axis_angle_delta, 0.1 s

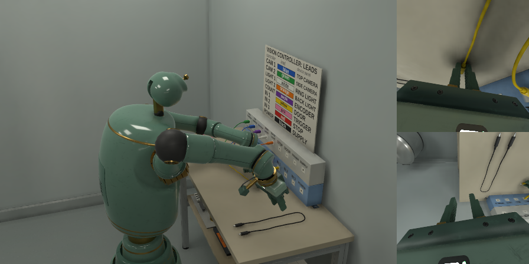R 409 -429 1017, 41 10 -91, -24 97 0, 31. L 548 -1 815, 13 -40 -91, 95 32 -1, 11. Base. Camera -136 -1414 1766, 25 88 -40, 96 -28 -3

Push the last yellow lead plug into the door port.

right position: 0.0 0.0 0.0
left position: -0.1 0.1 0.3; rotation: -0.91 0.41 -0.04 0.1; gripper: 0.0
base: 0.0 0.0 0.0
